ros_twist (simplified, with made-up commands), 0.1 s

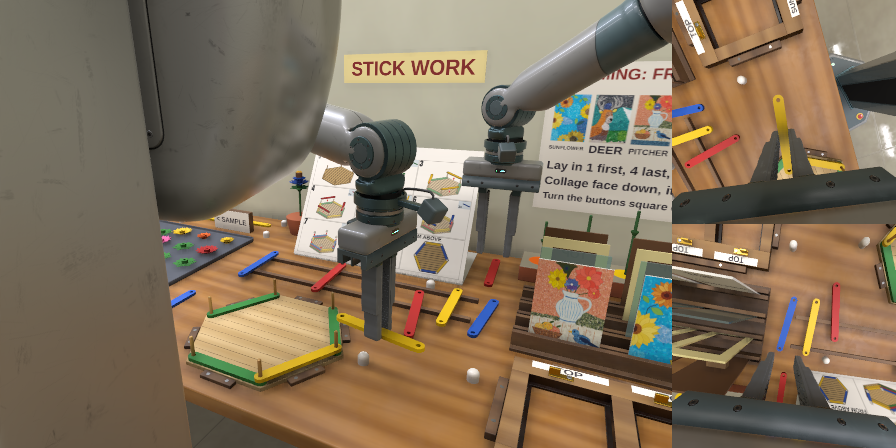R 592 -316 121, 0 0 -100, 19 98 0, 36. L 324 -144 87, 0 0 -100, -92 39 0, 17. Base. Camera -237 -238 440, 91 25 -32, 26 -96 -1

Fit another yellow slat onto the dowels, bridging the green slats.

right_twist: {linear: {x: 0.000, y: 0.000, z: 0.000}, angular: {x: 0.00, y: 0.00, z: 0.00}}
right_gripper: {position: 0.036}
left_twist: {linear: {x: 0.194, y: 0.202, z: 0.004}, angular: {x: -0.01, y: 0.02, z: 0.24}}
left_gripper: {position: 0.000}
cmd_vel: {linear: {x: 0.000, y: 0.000}, angular: {z: 0.00}}
